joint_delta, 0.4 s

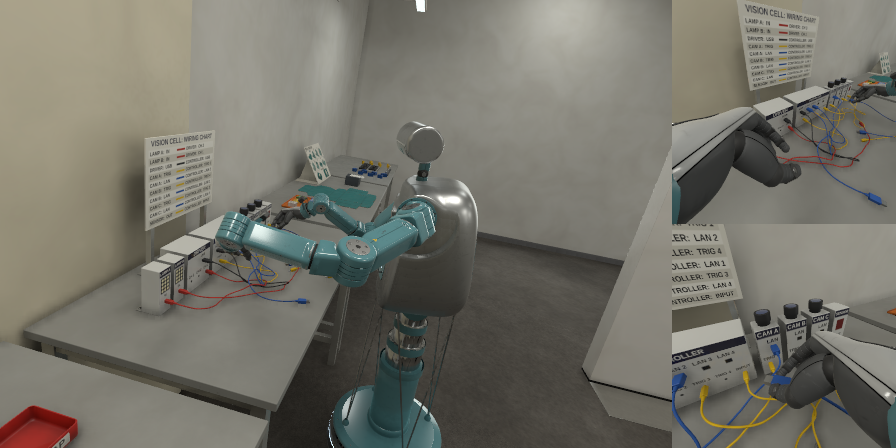R joints 35 13 -24 105 1 -75 86, 617 -139 124, 45 53 -72, 74 -67 -3, 4, tips 16 34 124, 16 60 125, 6 44 63. L joints 71 68 -51 66 125 -78 -13, 517 401 232, -23 -63 -74, -94 34 0, 12, tips 15 -28 125, 15 -66 125, 6 -44 74. Torso joints 297. Base. Camera 98 1359 694, 17 -94 -31, -96 -22 14

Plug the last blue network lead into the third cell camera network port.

R587501512411437453610496t502515495i502485494m500500500 L502500500500500498501499t500500500i500500500m500500499 T499 B500500500
